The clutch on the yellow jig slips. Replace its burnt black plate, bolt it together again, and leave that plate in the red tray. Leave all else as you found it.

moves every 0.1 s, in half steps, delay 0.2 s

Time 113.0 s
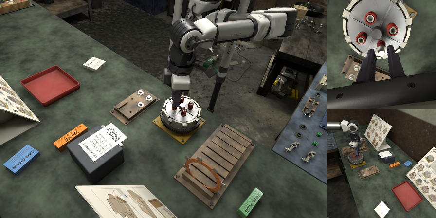C547 R518627372500600500491500400021e597575414

R500500500500622500500e499538486
R500500500500622500500
R500502500500622500500e500520494
R500500500498622501500e500500500
R500500500498620501500
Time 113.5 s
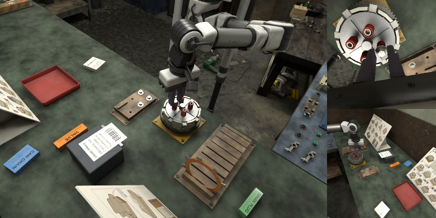C547 R518627372500600501408500462021e597584411

R500500500500620500500e500500500
R500500500500622500500e498496501
R500498500500622500500
R500500500500622500500e500500500
R500502500500622500500e500498500
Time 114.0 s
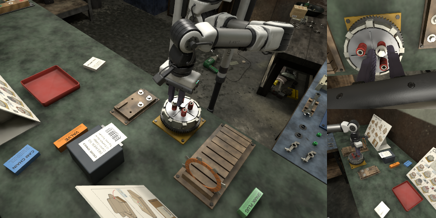C547 R518627372500600500423500564021e597584410

R500500500498622501500
R500500500500622500500e501496502
R500500500500622500500
R500498500500620500500e500500500
R500502500500622500500e501496502
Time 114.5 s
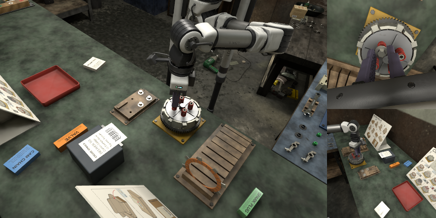C547 R518627372500600500521500598021e597585410

R502500499500622500500
R500500500500622500500e501494502
R500500500500620500500e501494502
R500500500498622501500
R500500500500614500479e501498502
